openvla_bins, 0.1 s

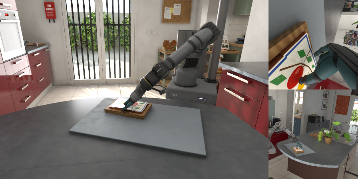R -29 71 825, -51 52 68, -54 42 -73, 44, tips 13 1 105, 13 78 105, 5 36 62. Base. Camera 401, 1 -94 -35

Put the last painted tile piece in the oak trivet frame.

128 128 128 128 128 128 137 128 128 128 127 128 128 128 128 128 128 128 128
